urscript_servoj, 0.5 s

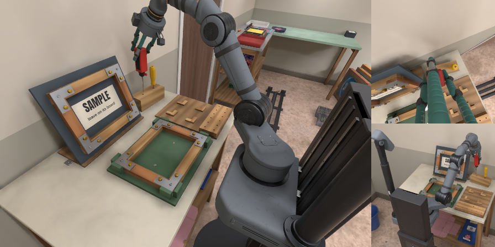R joints 55 -45 32 47 -22 81 -54, 707 -218 269, 53 -7 -84, 29 -92 26, 49. Torso joints 699. Base. Camera 124 487 582, 32 -72 -62, -89 -46 7
servoj([0.9583, -0.7915, 0.5538, 0.8238, -0.3885, 1.4152, -0.9415])
rq_move(157)
set_torso([0.699])
set_base([0.000, 0.000, 0.0000])

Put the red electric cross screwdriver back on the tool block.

servoj([0.9854, -0.8122, 0.5820, 0.8381, -0.3461, 1.3510, -0.9651])
rq_move(176)
set_base([0.000, 0.000, 0.0001])
